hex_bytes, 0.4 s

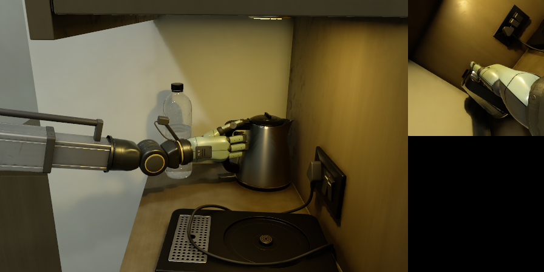R 72 306 911, 49 -4 87, 87 0 -49, 0, tips 64 96 80, 23 72 101, 5 75 107, -13 70 101. Camera 441, 0 33 94, 100 -1 0

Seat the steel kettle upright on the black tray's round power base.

7EE6AD8BA800800800FFF8008008008007C97D88007C07D98037C77DB
